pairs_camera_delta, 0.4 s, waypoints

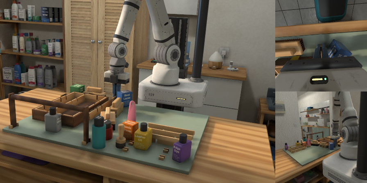R -102 26 1347, -4 96 27, 94 13 -31, 4. Base. Camera 440, 5 -96 -27

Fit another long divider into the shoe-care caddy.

position x=+16 y=-91 z=-36 rotation rx=+0.2 ry=-6.4 rz=-1.7 grip=-4
